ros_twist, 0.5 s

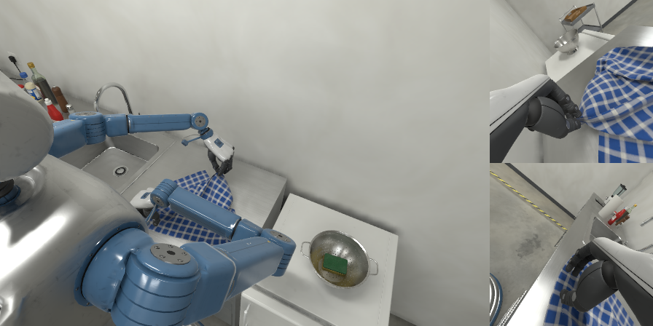R 398 193 109, 1 1 -100, 0 100 1, 45, tips 21 34 176, 33 100 178, 9 100 178, -14 58 94, -30 56 85. L 767 47 141, -1 -1 -100, 4 100 -1, 0, tips 22 -51 178, 36 -69 178, 12 -71 179, -14 -61 79, -31 -59 72. Camera -10 -437 1149, 63 29 -72, 45 -89 3

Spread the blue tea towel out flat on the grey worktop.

right_twist: {linear: {x: 0.018, y: -0.096, z: 0.085}, angular: {x: 0.00, y: 0.00, z: 0.00}}
right_gripper: {position: 0.046}
right_thumb: {thumb_x: 0.000, thumb_y: -0.002, thumb_z: 0.001}
right_index: {index_x: 0.000, index_y: 0.000, index_z: 0.000}
right_middle: {middle_x: 0.000, middle_y: 0.000, middle_z: 0.000}
right_ring: {ring_x: 0.000, ring_y: 0.000, ring_z: 0.000}
right_little: {little_x: 0.000, little_y: 0.000, little_z: 0.000}
left_twist: {linear: {x: 0.000, y: 0.000, z: 0.000}, angular: {x: 0.00, y: 0.00, z: 0.00}}
left_gripper: {position: 0.000}
left_thumb: {thumb_x: 0.000, thumb_y: 0.000, thumb_z: 0.000}
left_index: {index_x: 0.000, index_y: 0.000, index_z: 0.000}
left_middle: {middle_x: 0.000, middle_y: 0.000, middle_z: 0.000}
left_ring: {ring_x: 0.000, ring_y: 0.000, ring_z: 0.000}
left_little: {little_x: 0.000, little_y: 0.000, little_z: 0.000}
